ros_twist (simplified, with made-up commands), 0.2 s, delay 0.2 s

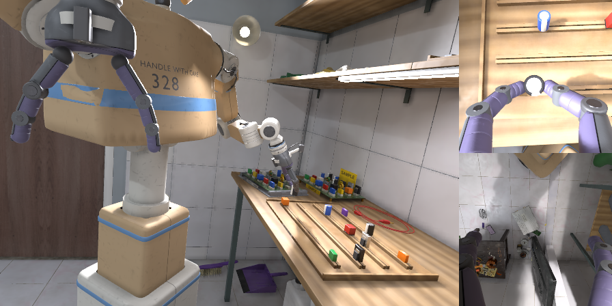R 241 -342 1139, 0 0 -100, 76 64 0, 126, tips 0 -74 146, 0 74 147. L 289 442 911, 40 32 -86, 63 -78 0, 18, tips 0 16 145, 0 -18 146. Base. Camera 546 -554 1204, -47 86 -19, 86 49 11

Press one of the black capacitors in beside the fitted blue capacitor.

right_twist: {linear: {x: -0.001, y: -0.003, z: -0.001}, angular: {x: 0.00, y: 0.00, z: 0.00}}
right_gripper: {position: 0.126}
right_thumb: {thumb_x: 0.000, thumb_y: 0.000, thumb_z: 0.000}
right_index: {index_x: 0.000, index_y: 0.000, index_z: 0.000}
left_twist: {linear: {x: -0.092, y: 0.227, z: 0.017}, angular: {x: 0.02, y: 0.02, z: 0.15}}
left_gripper: {position: 0.003}
left_thumb: {thumb_x: 0.000, thumb_y: 0.000, thumb_z: 0.000}
left_index: {index_x: 0.000, index_y: 0.000, index_z: 0.000}
cmd_vel: {linear: {x: 0.000, y: 0.000}, angular: {z: 0.00}}
